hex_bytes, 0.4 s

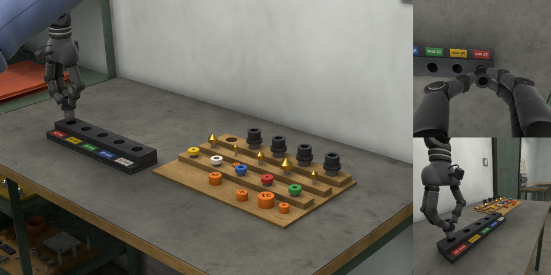R -416 634 1803, -4 100 4, -72 -5 70, 21, tips 0 -24 175, 15 18 177, -15 22 178. Camera 751, -2 39 92, 100 4 0

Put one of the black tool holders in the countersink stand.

7F87F688C800800800F5C800800800800800800800800800
